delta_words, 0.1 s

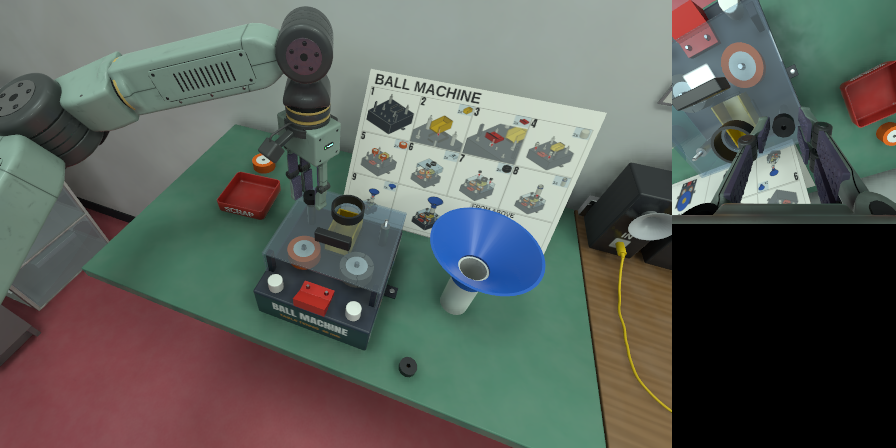R -31 410 438, 0 100 0, -71 0 70, 36. Base. Camera 556, 2 75 67, 100 -3 0

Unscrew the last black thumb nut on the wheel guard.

R tipaway 0 close 13 B500500500
